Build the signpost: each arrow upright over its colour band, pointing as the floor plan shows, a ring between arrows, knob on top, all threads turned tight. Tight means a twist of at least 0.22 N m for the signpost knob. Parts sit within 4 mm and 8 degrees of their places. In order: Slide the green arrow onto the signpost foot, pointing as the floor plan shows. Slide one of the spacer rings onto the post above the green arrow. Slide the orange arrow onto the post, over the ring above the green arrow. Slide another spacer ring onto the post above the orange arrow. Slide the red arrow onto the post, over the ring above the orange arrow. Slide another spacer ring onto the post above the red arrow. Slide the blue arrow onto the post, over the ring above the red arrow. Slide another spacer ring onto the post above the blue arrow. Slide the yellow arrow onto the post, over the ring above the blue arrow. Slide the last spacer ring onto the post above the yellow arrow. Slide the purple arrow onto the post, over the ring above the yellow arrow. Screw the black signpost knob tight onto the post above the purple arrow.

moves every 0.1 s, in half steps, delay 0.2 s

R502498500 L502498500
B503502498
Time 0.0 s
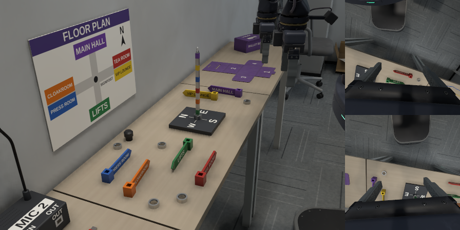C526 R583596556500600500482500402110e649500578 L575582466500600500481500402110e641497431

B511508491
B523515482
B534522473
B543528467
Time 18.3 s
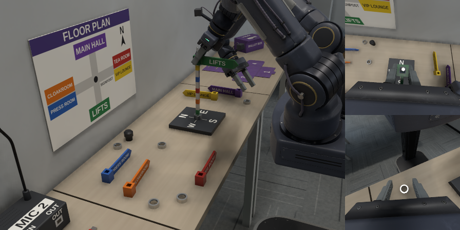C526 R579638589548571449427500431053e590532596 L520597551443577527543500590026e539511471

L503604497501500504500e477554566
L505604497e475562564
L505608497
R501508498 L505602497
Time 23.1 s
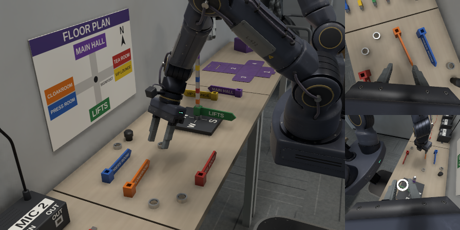C526 R528575552496570429400501506028e600506573 L483634468474593472427500569052e523521437

R492502494 L441520412513456493500
L452516425509462496500
L466510447506472499500e488528470
L483506473504486499500
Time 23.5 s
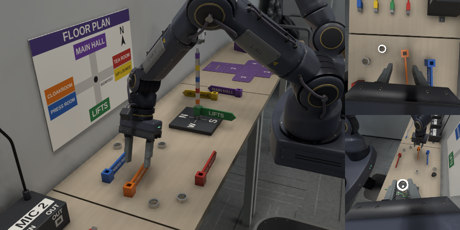C526 R522576548492571430401500512028e599507572 L470638449489596474409500541052e520527428

hold
L500498502
hold
hold
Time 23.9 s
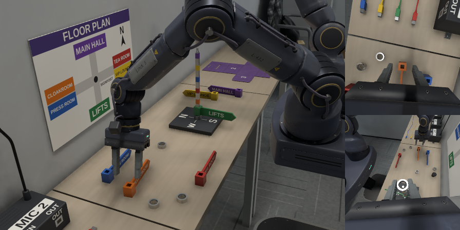C526 R522576548492571430401500512028e599507572 L466639444492597476406501533052e519530425

hold
L503498503
R504500501
hold
hold
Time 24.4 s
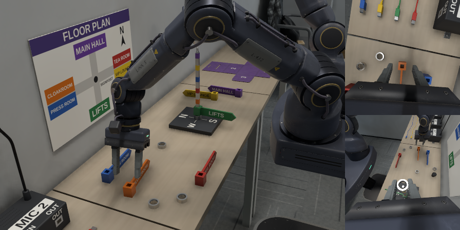C526 R522576548492571430401500512028e599507572 L466639444492597476406500533052e519530425

hold
R502514501 L502498501
R502532500
R502544500500502500500
R502548500
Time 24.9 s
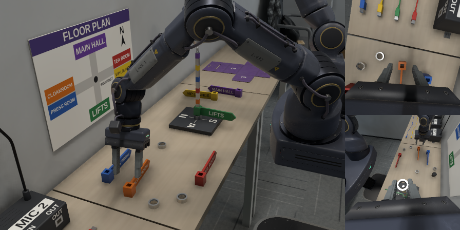C526 R523578548492571430401500512028e598507572 L466639445492597476406500533052e519530426

R502554501
R502562501
R504580501
R502592501
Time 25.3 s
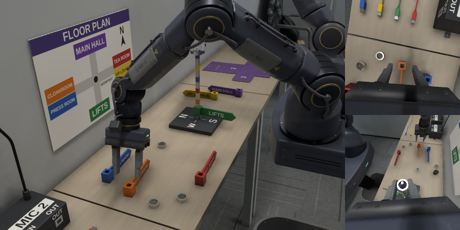C526 R522589548491571430401500512028e594510574 L466639445492597476406500533052e519530426

R504598501
R504602501
R504600501
R502598501 L502500500
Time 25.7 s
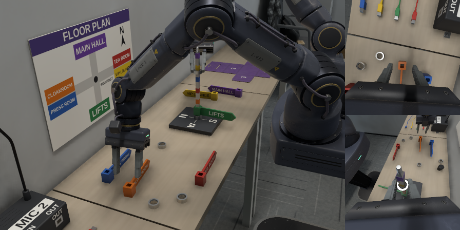C526 R522609548491570429401500513028e586518578 L466639445492597476406500533052e519530426

R504592501 L502516500
R502580501 L502536500
R504562501 L502550501
R502542501 L502552501
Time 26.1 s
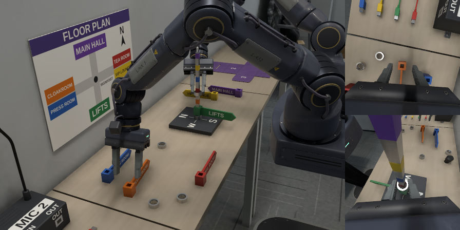C526 R522629548491570429401500513028e578530583 L466642444492597476406501533052e518532426

R504524501 L504548501
R502510501 L502538500
L502524500
L502508500
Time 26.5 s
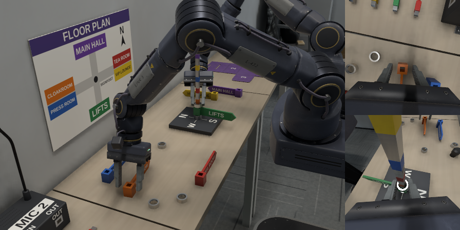C526 R522637548491571430401500512028e576533584 L466652445492597476406501533052e514538428

hold
R504502501500500500524 L502496501500500502460
L502498501500500502460
L502498500500500500460
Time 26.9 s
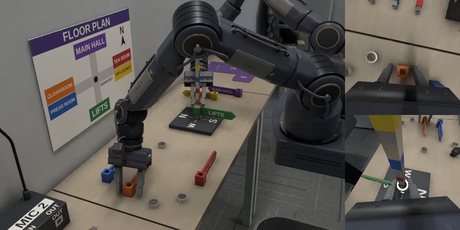C526 R522637548491571430401500512028e576534584 L466654445492597476406500533052e513539428

hold
hold
L500498502500500500461
hold
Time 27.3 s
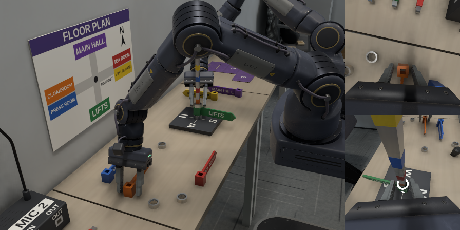C526 R523638548492571430401500512052e575534584 L466654445492597476406500533032e513539428

hold
L502498500
hold
hold
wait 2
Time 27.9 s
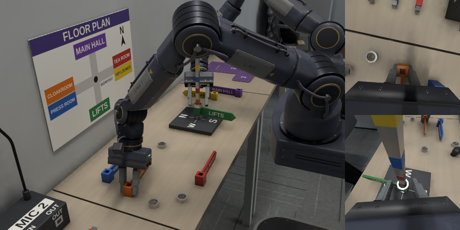C526 R523637548491571430401500512052e576534584 L466654445492597476406500533026e513539428

R503482522 L502470501
R507464546 L505440505500496500500
R514444571502500501500 L514412521500480500500
R525432582504500501500 L524402537500464500500
R542426586508500500500 L532402554500450500500
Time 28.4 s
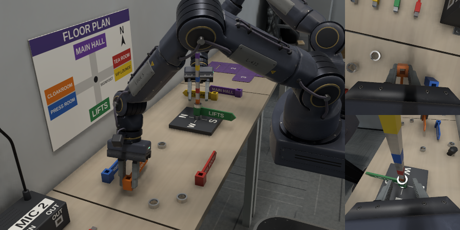C526 R524631556491571430401500512052e579530585 L467644446493597475404500528026e517532428

R559430580514500497500 L538412561500440500500
R570432573516498496500 L538420563500438500500e516472529
R573432570518498498500 L539422564500438498500e515476527
R575434570520500497500 L539424564500438498500e515478527
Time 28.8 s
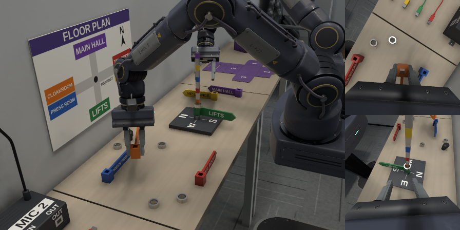C526 R534616573492577436401500512052e592519585 L474625458503597475401499488026e523523433

R575436570520500497500 L537422565500438500500e517478527
R578440573520500497500 L537424565500438500500
R581450575520498497500 L539424564500438500500
R583468576520498497500 L539424564500436500500
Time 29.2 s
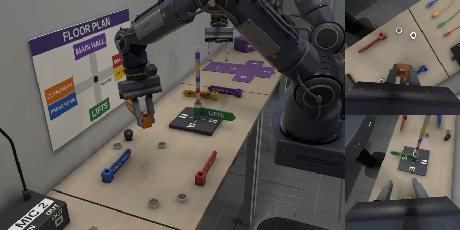C526 R550603588493585448401500513052e607509581 L482609472514597478416500446026e527518439

R581490577520500497500 L537422567500436500500
R567508562516500498500 L537426567502438500500
R548516542510500498500 L537432567502438500500
R524512521506500499500 L540436568500436500500
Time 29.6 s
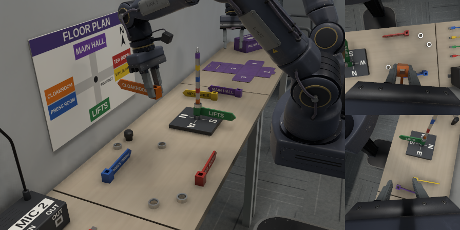C526 R566600604495591460401500512052e616505579 L489594486522597486448500414026e531513443

L540442570500438500500
R502500500 L542448576500436500500
L542456576502436500500
L542466578502438500500
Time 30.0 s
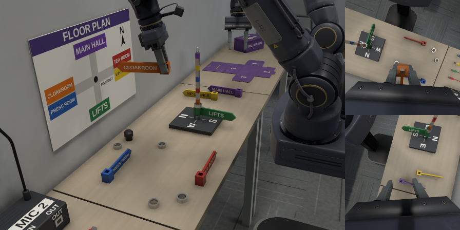C526 R569602607495592462401500512052e616505580 L497581501526597497492500400026e536509447

L545472581500438500500
L548482585500436500500
L549490589500436500500
L547496589500438500500
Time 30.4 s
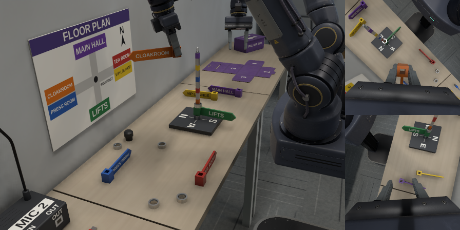C526 R569602607495592462401500512052e616505580 L507576519524597509536500407026e540506452

L550502591502438500500
L550504593502436501500e518494539
L549504589500438502500e519496543
R501498498 L541504574500448500500
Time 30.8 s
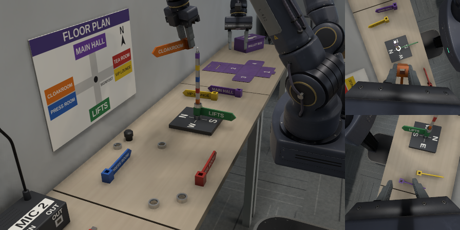C526 R569602607495592462401500512052e616505580 L517576538518597519573500432026e544504460

L533502556502460500500
L516500529502478500500
hold
hold
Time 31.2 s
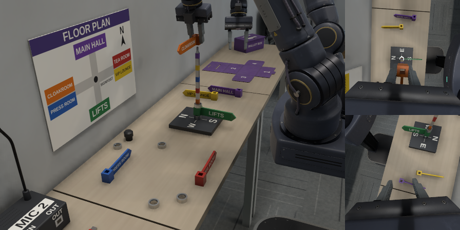C526 R569602607495592462401500512052e616505580 L523577551512597523590500456026e548504467

L501498496
hold
hold
L501498496
R499498496 L500498494
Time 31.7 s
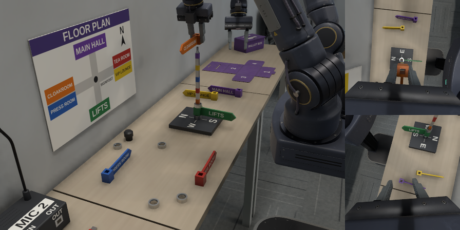C526 R569602607495592462401500512052e616505580 L523577551512597523590500456026e548504467

hold
hold
hold
L501516496500500500507
L499536496
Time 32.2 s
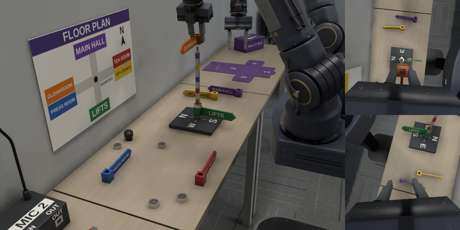C526 R569602607495592462401500512052e616505580 L523577551512597523590500456026e548504467

L499548496
L499546496
L501544498506500499500
L501540498515500494500
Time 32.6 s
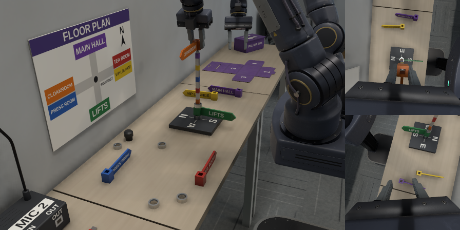C526 R569602607495592462401500512052e616505580 L523584550512597523590500456026e546505468

L504538499530502486500
L504534501544502479500
L504534501551500473500
L502540501551500473500
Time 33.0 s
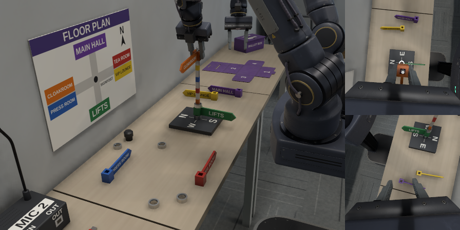C526 R569602607495592462401500512052e616505580 L523593551518591537590500456026e540507462

L501562498535500483500
L501586496519500493500
R501498498 L501604496e435572504
L499604496502500500500e441574511
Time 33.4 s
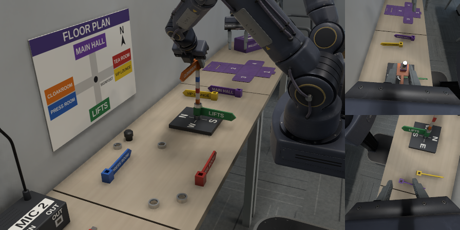C526 R569602607495592462401500512052e616505580 L524604552531572562590500456026e525519454

L501602496e449572517
L501590496
L500570494
L499548494
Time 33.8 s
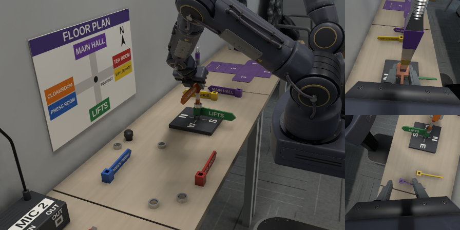C526 R569601607495592462401500512052e616505580 L524624552531571563590500456026e515533457

L499528494
L499516496500500500526
L499508496
hold
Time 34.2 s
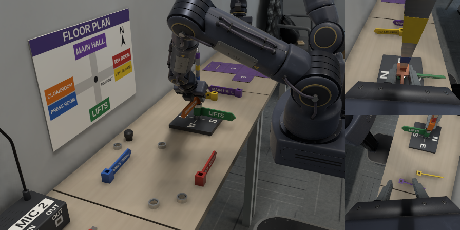C526 R569602607495592462401500512052e616505580 L524633552531571564590500456026e512538458

hold
hold
L501498498
hold
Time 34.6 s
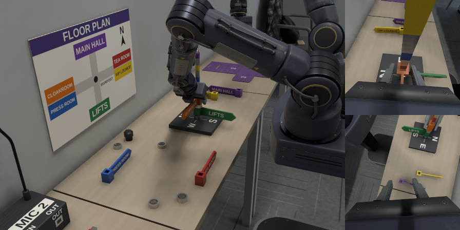C526 R569601606495592462401500512052e616505580 L523634551531571564590500456052e512539458

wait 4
L500498500
hold
L502500500
hold
